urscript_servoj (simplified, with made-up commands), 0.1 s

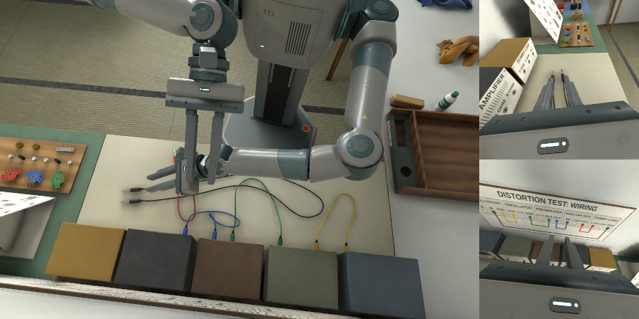R joints 125 27 -94 105 -109 73 74, 706 -43 435, 80 16 -58, 19 -98 0, 28. L joints 89 7 -104 89 -123 22 38, 661 -261 86, 31 -79 -53, -93 -37 1, 28. Torso joints 629. Camera 865 76 925, -39 -12 -91, -30 95 1
right: servoj([2.1826, 0.4697, -1.6480, 1.8383, -1.9023, 1.2803, 1.2929])
right: rq_move(200)
left: servoj([1.5484, 0.1256, -1.8066, 1.5534, -2.1514, 0.3893, 0.6648])
left: rq_move(200)
set_torso([0.629])

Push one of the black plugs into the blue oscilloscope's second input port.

right: servoj([2.1820, 0.4697, -1.6484, 1.8401, -1.9041, 1.2797, 1.2948])
left: servoj([1.4548, 0.0428, -1.7566, 1.4651, -2.2972, 0.4113, 0.7234])
set_torso([0.630])
